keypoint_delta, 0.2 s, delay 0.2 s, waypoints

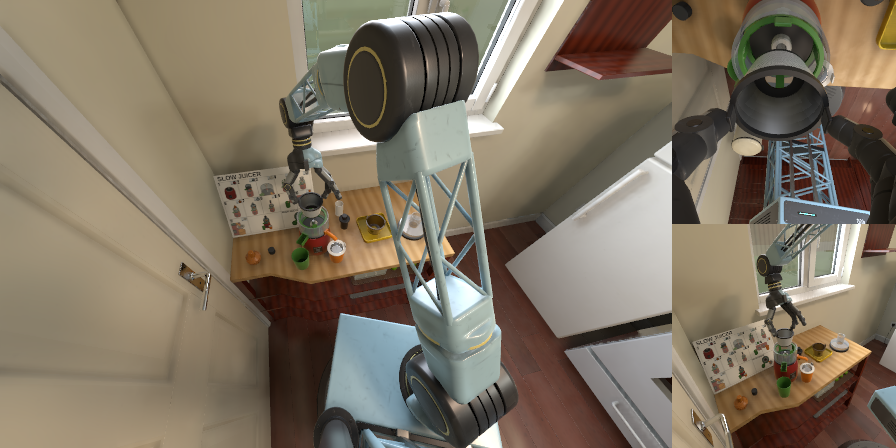R -91 593 567, 8 95 -30, 98 -2 22, 85, tips 0 -59 176, 30 95 176, 0 49 178, -30 97 176. Camera 920, 0 80 59, 100 0 0

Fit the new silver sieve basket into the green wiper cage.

R502521500512499505483500496t500517499i500500500m500475496r500500500
